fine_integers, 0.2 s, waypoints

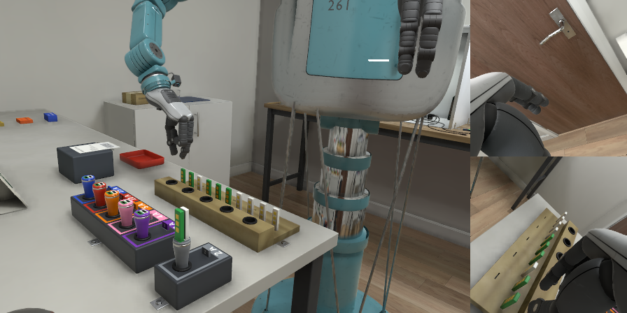R 290 -334 98, 0 0 -100, 40 92 0, 7, tips 15 31 124, 15 62 125, 6 43 74. L 464 92 310, 0 0 -100, -100 0 0, 96, tips 15 12 123, 21 -106 124, 4 -106 125. Base. Camera 947 70 313, -89 -36 -28, -39 92 4
28973,-33395,9790,-6408,-30745,-31,705,1527,3075,12428,1538,6214,12524,631,4347,7435,46366,9215,30978,22215,-22207,-5,9600,1522,1198,12310,2118,-10567,12423,410,-10621,12529,0,0,0

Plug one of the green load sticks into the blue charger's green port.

28343,-33093,8631,-6406,-30742,-35,716,1531,3082,12495,1487,6281,12540,625,4343,7422,46366,9215,30977,22216,-22207,-6,9600,1522,1198,12310,2118,-10567,12423,410,-10621,12529,-3,11,0
